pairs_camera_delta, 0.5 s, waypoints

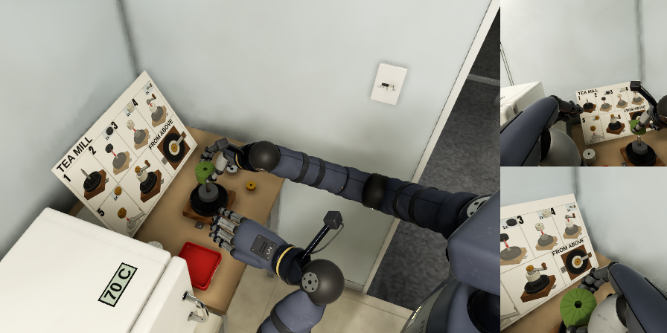R -115 10 1213, -60 60 53, -18 -75 63, 48, tips 15 14 124, 24 78 125, 6 77 125, -9 40 58, -21 40 53. L -7 123 909, -21 -1 98, 86 47 19, 96, tips 15 12 123, 21 -106 124, 4 -106 125, -13 -107 122, -28 -104 102. Camera 1109, 0 -64 -77

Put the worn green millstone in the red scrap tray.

R: position x=-14 y=+82 z=-57 grip=-15 thumb thumb_x=+2 thumb_y=+23 thumb_z=-4 index index_x=-1 index_y=-12 index_z=-2 middle middle_x=+0 middle_y=-12 middle_z=-3 ring ring_x=-1 ring_y=+3 ring_z=-2 little little_x=+0 little_y=+1 little_z=-1 | L: position x=+0 y=+0 z=+0 rotation rx=+0.0 ry=+0.0 rz=+0.1 thumb thumb_x=+0 thumb_y=+0 thumb_z=+0
